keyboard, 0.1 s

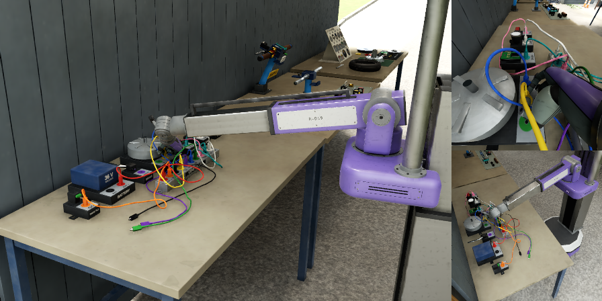R -246 753 1868, -48 81 33, 71 14 69, 0, tips 17 37 102, 20 61 106, 7 32 69, -8 29 63, -17 31 56. Base. Camera 805, 0 37 93, 100 -1 0

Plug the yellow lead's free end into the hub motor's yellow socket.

> d1 f1 thumb 0 2 -1 index 0 -2 -2 middle 0 1 1
